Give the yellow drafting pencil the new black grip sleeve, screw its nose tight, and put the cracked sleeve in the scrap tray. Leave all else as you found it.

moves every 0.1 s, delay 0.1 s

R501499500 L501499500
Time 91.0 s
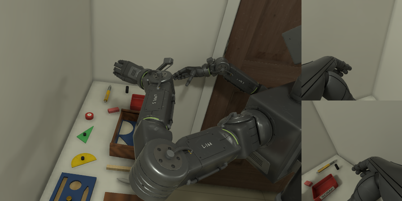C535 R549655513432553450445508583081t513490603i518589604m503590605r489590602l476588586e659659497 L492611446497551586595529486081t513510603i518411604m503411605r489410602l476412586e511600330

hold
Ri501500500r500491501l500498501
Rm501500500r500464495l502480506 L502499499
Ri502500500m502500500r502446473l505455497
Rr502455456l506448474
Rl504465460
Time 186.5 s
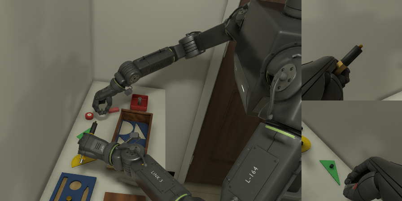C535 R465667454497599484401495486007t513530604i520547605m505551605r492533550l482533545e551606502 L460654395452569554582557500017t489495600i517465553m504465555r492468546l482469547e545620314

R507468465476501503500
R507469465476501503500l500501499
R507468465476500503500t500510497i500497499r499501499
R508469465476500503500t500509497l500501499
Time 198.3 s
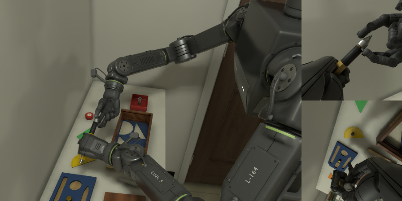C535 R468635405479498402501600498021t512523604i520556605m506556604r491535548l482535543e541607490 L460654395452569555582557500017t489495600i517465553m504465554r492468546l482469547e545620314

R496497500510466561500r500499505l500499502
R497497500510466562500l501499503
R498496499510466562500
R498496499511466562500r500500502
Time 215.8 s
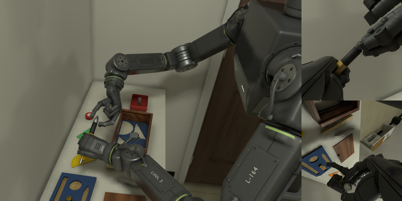C535 R469635405436531430575544451024t513521604i520558605m505558605r492534556l482533550e542613484 L460654395452569555582557500017t488494600i517464554m505465554r491467546l482468548e545620314

R501499500500502498500t500504500i500496500m500495500
R501499500499505493500t500503500i500496500m500495500e497497501
R501498499497509484500t500503500i500496500m500499500
R500496499494518468500i500498500m500499500
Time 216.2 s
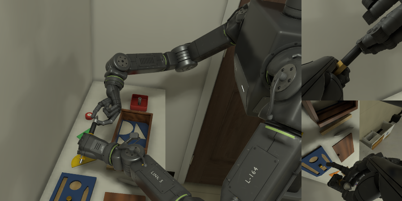C535 R469635404435533431575541448014t513526604i520553605m505552605r492534556l482533550e542612484 L460654395452569555582557500017t488494600i517464554m505465554r491467546l482468548e545620314

R500496498492526453500t500503499m500498499r500500499l500500499
R499495498490532444500t501507498i499497499m500495498r500500497l500500498
R498495498489534441500t501511496i499495498m500493497l501500498
R497496499489534440500t501511496i499494498m499493497l501500498
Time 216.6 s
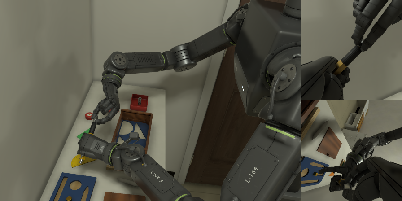C535 R468634404440558444567498426011t513528604i520551605m505551605r492534555l482533549e541612483 L460654395453569555583556500018t488494600i517464554m505465554r491467546l482468548e545620314

R497497499489534439500t501511496r500500498l501501498e495498497
R496498500489535439500m499493497r500500498
R496498500489535439500r500500498l500500498
R496499501489535440500r500500498l500500498
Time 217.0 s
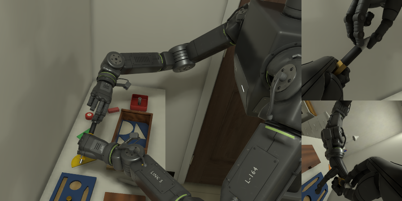C535 R468635404473584452511453412009t513529603i520550605m505551605r492534552l483534547e539612481 L460654395453569555583556500017t488494600i517464554m505465554r491467546l482468548e545620314

R496500502489535440500r500500498
R497501502490534439500
R497502503489534439500t502511497i498494498m500492497r500501498l500500498e499495507
R498503503489535439500
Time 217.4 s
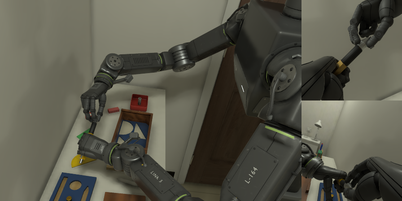C535 R468635404514580441440460431009t512529603i520550605m505551605r492534550l482534545e539612482 L460654395453569555583556500018t488494600i517463554m505465554r491467546l482468548e545620314

R499504503490535440500
R501504503490535439500
R502504503490535439500t502512496r499501499l500501499
R503504502489535439500
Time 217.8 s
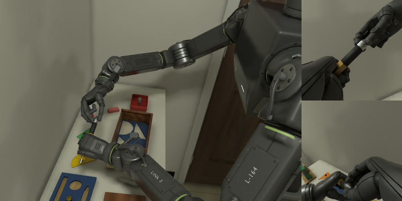C535 R468635405534549420406513468009t513529604i520550605m505550605r492535548l482533543e540610485 L460654395453569554582557500017t488494600i517464554m505465554r491467546l482468548e545621314

R504504502489535439500
R504503502489534439500e501496506
R505502501490534439500
R506501500490534439500
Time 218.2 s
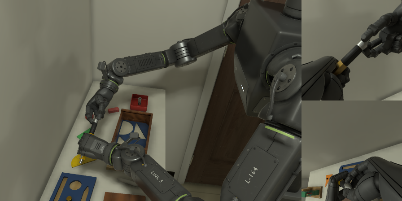C535 R468635405518513402433574498009t513529604i519550605m505550605r491535547l482534543e541609488 L460654395452569554582557500018t488494600i517464554m505465554r491467546l482468548e545621314

R506501500490534439500
R506500499489535439500
R506499498490534441500
R505498498491528450500
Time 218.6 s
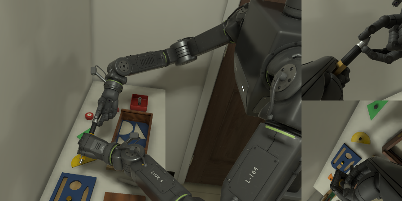C535 R468635405478498402501600498009t513529604i519550605m505550605r491535547l482534543e542609489 L460654395452569555582557500017t488494600i517464554m505465554r491467546l482468548e545620314

R504498499493521462500t501510497i499495499m500493497r500501499l500501500e496498499
R503499499496512477500t500508497m500494497
R502499500t500508498i500496499m500495498
R501499500
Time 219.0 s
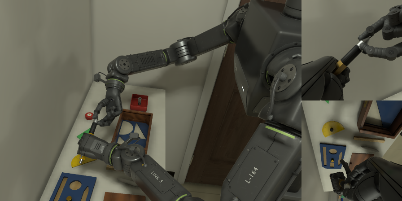C535 R469635404452506413547586480009t513529604i519550605m505550605r491536547l481535543e541609489 L460654395453569555582557500017t488494600i517464554m505465554r491467546l482468548e545620314

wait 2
Rt501506498i499498499m500496498
R501499500500500502500t500502499i500499499m500499499
R501500500501496508500t500499500i500501500m500501500
R500500501503491516500t500499500i500501500
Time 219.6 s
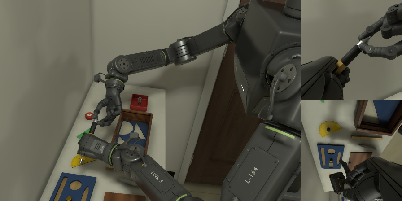C535 R469635404451507413549585480009t512528604i520550605m505550605r491536547l481535543e541608489 L460654395452569555582557500018t488495600i517464554m505465554r491467546l482468548e545621314

R498501501506482532500t500498500i500502500m500502500
R497501501508474547500t500498500i500502500m500503500
R496500501510468557500t500494500i500506500m500508500r500499501l500500501
R496499501510466560500i500507500m500510500l501498502
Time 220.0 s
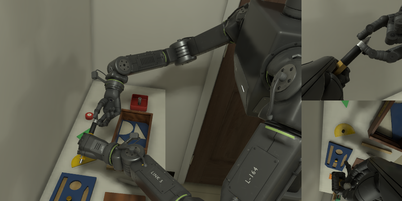C535 R468635404468500405520598493013t512526604i520552605m505551605r491536547l481535543e541609489 L460654395452569555582557500017t488494600i517464554m505465554r491467546l482468548e545621314

R496499501511466561500i500505500m500510501r500498505l501497504
R497498500511466561500m500503500r500499504l500499503
R497497500511466561500m500499500r500499506l500499502e497499496
R498496499510466561500l500500501
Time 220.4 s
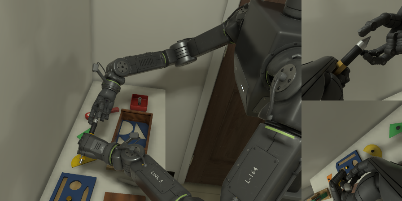C535 R468635405509507401449586501026t512521604i520558605m505561605r492534550l482533546e541609488 L460654395452569555582557500018t488495600i517464554m505465554r491467546l482468548e545621314

R498495498510465562500r500500504l501500501
R500495498511465562500r500500502l501500501
R501495498511466562500l500500501
R502495497511466561500l500500501
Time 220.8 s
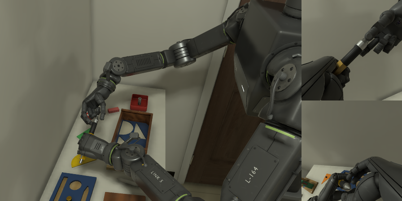C535 R468635405533539414407530478025t512521604i520558605m505559605r492534555l482533547e540610486 L460654395452569555582557500017t488494600i517464554m505465554r491467546l482468548e545620314

R503495497510466561500l500500501
R504496498511465561500l500500501
R504497498511465561500l500500501e497501494
R505497498511465561500l500500501e497500495
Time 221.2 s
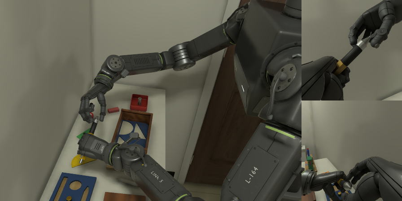C535 R468635404522574436426470440025t512521604i520558605m505559605r492534555l482533548e540611482 L460654395452569555582557500018t488495600i517464554m505465554r491467546l482468548e545620314

R505498499510465561500e498500497
R506499499510465561500l501500501
R506500499510465561500
R506501500511466561500
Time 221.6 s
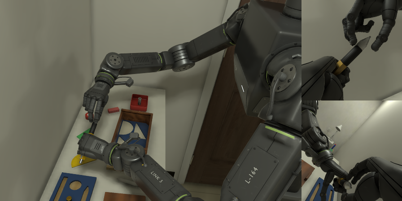C535 R468635404484586451492449414025t512521604i520558605m505559605r492534555l482533549e539611481 L460654395452569555582557500017t488494600i517464554m505465554r491467546l482468548e545621314

R505501501511466561500
R505502501511465561500
R504503502511465561500
R503504502510466559500e502498506
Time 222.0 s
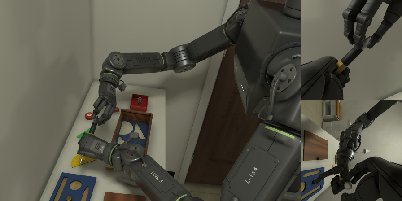C535 R468635404446566448556483419025t512521604i520558605m505559605r492534555l482533550e540612482 L460654395452569555582557500018t488495600i517464554m505465554r491467546l482468548e545621314

R502503502509471550500
R502502502507478538500
R502500501504487523500
hold
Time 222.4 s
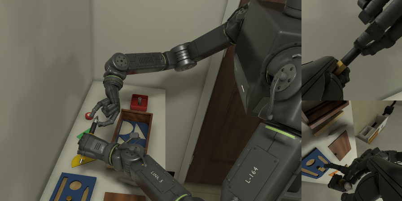C535 R469635404435535433576536446025t512521604i520558605m505559605r492534555l482533550e541612484 L460654395452569555582557500017t488494600i517464554m505465554r491467546l482468548e545620314

R501500500
hold
hold
R501499500t500502500i500498500m500498500
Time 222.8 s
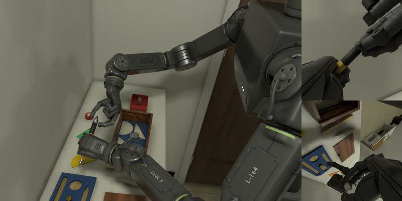C535 R469635404436531430575544451025t512521604i520558605m505559605r492534555l482533550e542612484 L460654395452569555582557500018t488495600i517464554m505465554r491467546l482468548e545620314

R501498501500500499500t500504500i500496500m500496500
R501498501500501499500m500496500
R501499501499502497500t500504500i500496500m500496500
R501499500498504492500t500504500i500496500m500496500
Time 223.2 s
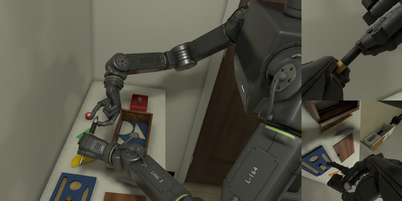C535 R469635404436531430575543450019t512523604i520555605m505556605r492534555l482533550e542612484 L460654395452569555582557500017t488494600i517464554m505465554r491467546l482468548e545620314

R501498499497509484500i500496500m500496500
R501497498495518469500t500503500i500496500m500496500
R500496498492527454500t501503499i499499500m500499499
R499495498490532444500t501507498i499498499m500497498r500500498l500500498
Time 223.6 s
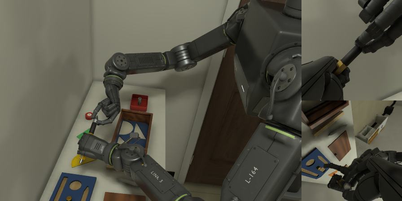C535 R469635404435541436576527441012t512527604i521551605m505552605r492534555l482533550e541612483 L460654395453569555582557500018t488495600i517464554m505465554r491467546l482468548e545620314

R498495498489534440500t501508497
R497496499489534439500t501510497i499495498m500493498r500500497e494497496
R497496499489534439500t501510497i499494498l500500498
R496498500490534439500t502511497i499493498m500492497r500500498
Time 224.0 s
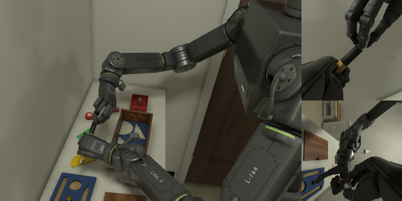C535 R468634404454573450544470415010t512529604i520551605m505552605r492534554l482533548e540612481 L460654395453569555583556500017t488494600i517464554m505465554r491467546l482468548e545620314

R496498501490534440500t502512496m500492497r500500498l501500498
R496500501490535440500t502514495r500500498l501501498
R496501502490535440500t502515495i498493498m500491497r500500498
R497502502489535439500e500497505
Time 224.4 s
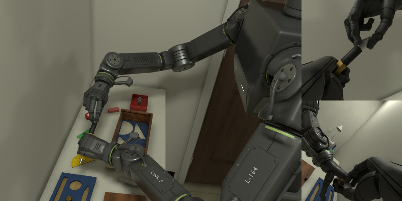C535 R468634404495586449474449418009t512529604i520550605m505552605r492534551l482533546e539611481 L460654395453569555583556500018t488495600i517464554m505465554r491467546l482468548e545620314

R498502502489535439500m500491496r500500498l500500498
R499503503489535439500
R499504503490534439500t501513495r500501498
R500504503490534439500t501511496i499494498m500493497l500501499
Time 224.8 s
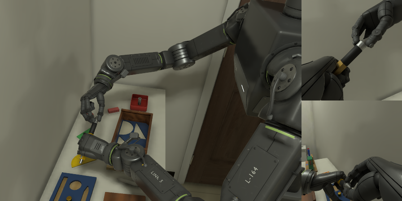C535 R468635404528566431416482449009t513529604i520550605m505552605r492534549l482534544e540610483 L460654395452569555582557500017t488494600i517464554m505465554r491467546l482468548e545620314

R501504502490534439500t501513495i499493497m500492496
R503504502490535439500t502515494i498492497m499491496r500501499e501495510
R504503502490535439500
R505502502490535439500t502516494i498494498
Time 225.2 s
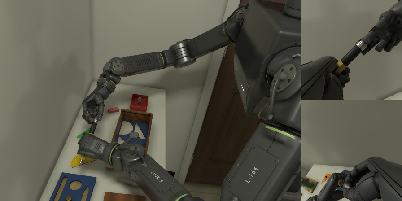C535 R468635404530530410412545485009t512529604i520549605m505551605r492535548l482535543e540610486 L460654395452569554582557500018t488495600i517464554m505465554r491467546l482468548e545620314

R505502501489535439500r499501499
R506502500489535439500t502510497i499496499m501494497
R506501500489534439500
R506499499489534439500e498497501
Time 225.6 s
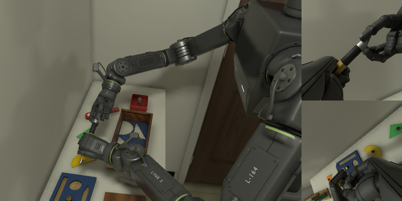C535 R468635405499502400465594502009t512529604i520550605m504551605r491536547l482535543e541609489 L460654395452569554582557500017t488494600i517464554m505465554r491467546l482468548e545620314

R506498499490533441500m500493497
R505498498491528450500
R504498498493521462500
R503498499496512477500t506512497m499492497
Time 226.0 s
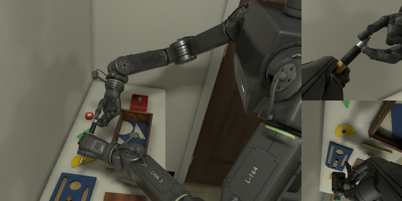C535 R468635405460502408533594488010t509529604i519549605m506552605r491536547l482535543e541608489 L460654395453569555582557500018t488495600i517464554m505465554r491467546l482468548e545620314

R501498500498506489500t507511497
R501499500t507512496m499491496
Rt508514495i499495498m499490496
Rt508515494i499494497m500489495
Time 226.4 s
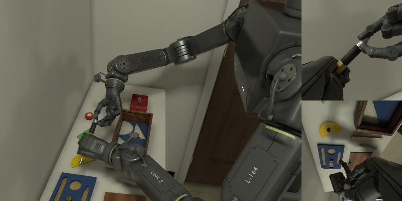C535 R468635405451508413549585480009t509529604i520549605m505552605r491536547l482535543e541608489 L460654395453569555583556500017t488494600i517464554m505465554r491467546l482468548e545620314

hold
R501499500499503495500i499494498
R501499500498505491500
R501499500498505492500
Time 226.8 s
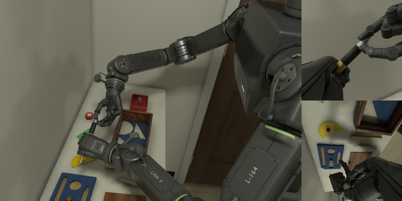C535 R469635404450508414550584479009t510529604i520549604m505552605r491536547l482535543e541608489 L460654395453569555583556500018t488495600i517464554m505465554r491467546l482468548e545620314

hold
hold
R501499500t508515495m499489495
hold
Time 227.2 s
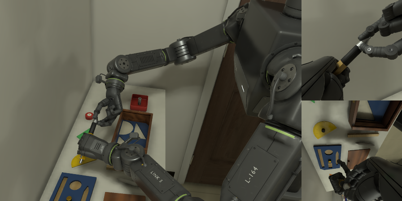C535 R469635404447510416555580475009t510529603i521549605m506552605r491536547l482535543e541608489 L460654395453569554583556500017t488494600i517464554m505465554r491467546l482468548e545620314

Rt507512496i498496498m499492496
Rt502504499i499499500m500497499
R501499500500499502500t500499500i500501500m500501500
R501499500501496507500m501501500
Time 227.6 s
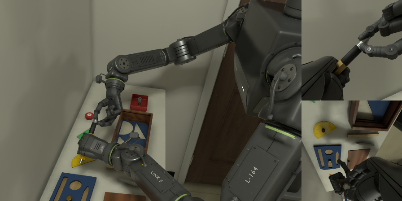C535 R469635404447510416555580475009t510529604i520549605m505552605r491536547l482535543e541608489 L460654395453569554583556500018t488495600i517464554m505465554r491467546l482468548e545620314

R500500500502491516500t500498500i500502500m500502500
R499501501505482531500t501498500i500503500m500503500
R498501501508474546500t501494500i500507500m500506500r500499501l500500501
R497501502510469555500t502494500m500504500l501498502
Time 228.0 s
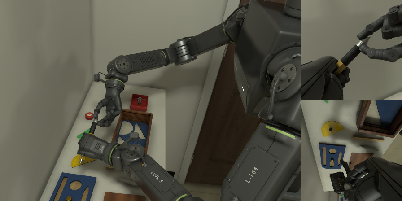C535 R468635404455504411542589483014t510527604i520551605m506554605r491536547l482535543e541608489 L460654395453569555582557500017t488494600i517464554m505465554r491467546l482468548e545620314

R496500502510467559500r500498505l500499504e499499500
R496499501510467560500t502498501r500499504l500499503e498499499
R496498500510467560500t501499501i500501501l500501504
R497497500510467560500r500501503l501499504
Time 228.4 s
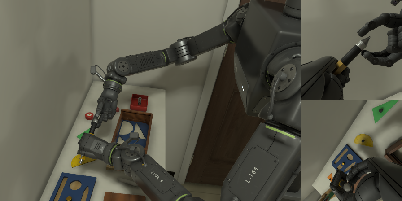C535 R468635405493500400476597501024t512521604i520557605m506558605r491534551l482534546e541608489 L460654395452569555582557500018t488495600i517464554m505465554r491467546l482468548e545620314

R497497499511466560500r500501503
R498496498511466560500r500500502
R499496498510468558500r500500501l500500501
R500496499508473549500r500499501
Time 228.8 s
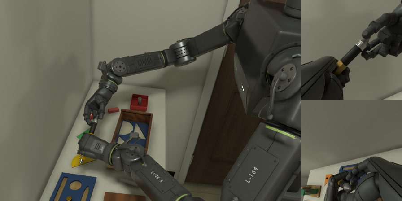C535 R468635405527524407418557491025t512521605i520558606m506558605r491535554l482533550e540609487 L460654395452569555582557500017t488494600i517464554m505465554r491467546l482468548e545620314

R501497499506479538500
R501498499504487523500
Rr500500501
hold
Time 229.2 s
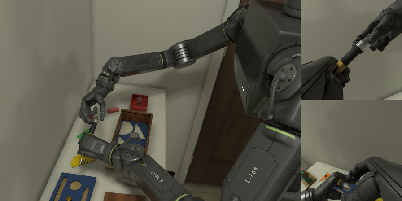C535 R467635404534548419406513469025t512521605i520558606m506558605r491534555l482533550e540610485 L460654395452569555582557500018t488495600i517464554m505465554r491467546l482468548e545620314

hold
hold
R502499500t500506500i499493500m500495500
R502498500499501499500
Rt500506500i500493500m500495500
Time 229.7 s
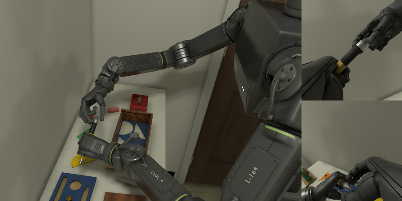C535 R467635404533550420406511468020t512523605i520555606m506556605r491534556l482533550e540610484 L460654395452569555582557500017t488494600i517464554m505465554r491467546l482468548e545620314

R502499500499501498500t500505500m500495500
R502500501499504492500t501505498i500496498m500498499
R502501501498508484500t501510496i499494497m499496498r500500497l500500498
R502502501495517470500t501509497l501500498e499496505
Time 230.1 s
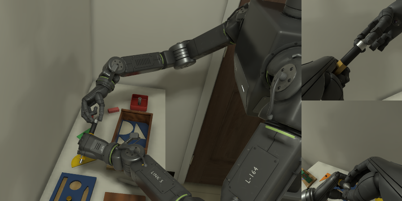C535 R468635405534546418406517471011t512528605i520551606m506552605r491534556l482533550e540610485 L460654395452569555582557500018t488494600i517464554m505465554r491467546l482468548e546620314

R502502501492524457500t501510497i498493498
R503503502491529448500t502510497m500496498r500500498l501500498
R504503502491531444500r500500498
R505503501491532443500t505511497i499494498m500495498r500500498l500500498
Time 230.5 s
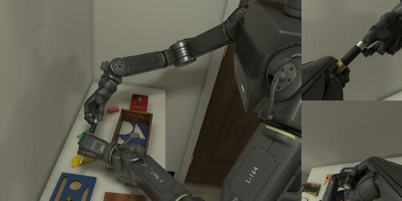C535 R468635405525520405421561492009t509529604i520549605m505552604r492534552l483533548e541609487 L460654395452569555582557500017t488494600i517464554m505465554r491467546l482468548e546620314

R506502500490532443500t506511497r500500498l500500498
R506501500490532443500t507511497i499493498r500500498e499497504
R506500500490531443500r500500498l500501498
R506499499490531443500t509511496i498492497r500501498
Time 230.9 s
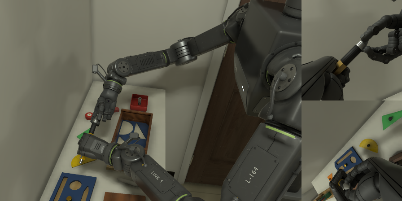C535 R468635405491499400478598501006t508531603i521550605m505549603r492534550l482533546e542609489 L460654395453569555582557500018t488494600i517463554m505465554r491467546l482468548e546620314

R505498498491530445500t509512495i497490496m500498499l500501498
R504498498492526453500r500501498
R503498498494520463500t510511496i497490496
R502498499496512478500r500501499l500501499
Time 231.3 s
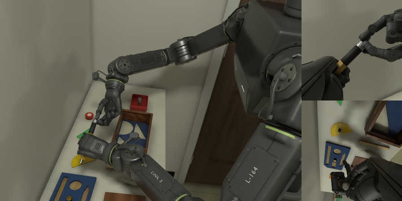C535 R469635404457503410538591485003t509532602i520549605m505546602r492535548l482534544e541608489 L460654395453569555583556500018t488494600i517463554m505465554r491467546l482468547e545620314

Li501502499m499502500r500501506l501501497
R501499500499502497500 Li502504498m498503500r500501509l501501495
Li502504498m497504500r501500509l500500494
R500499499 Li501503497r500499508l500498494
